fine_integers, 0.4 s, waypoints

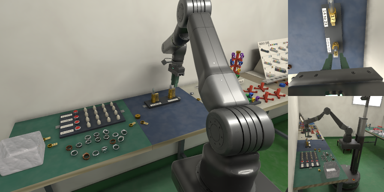R 701 -125 907, 0 9 -100, 99 12 1, 24. Base. Camera -219 316 1358, 86 -22 -47, -27 -96 -3
70054,-12451,90728,-20404,-23088,-987,2377,0,0,0

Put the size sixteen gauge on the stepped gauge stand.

68545,-10662,94455,-21540,-22078,-1037,2377,5,-55,0
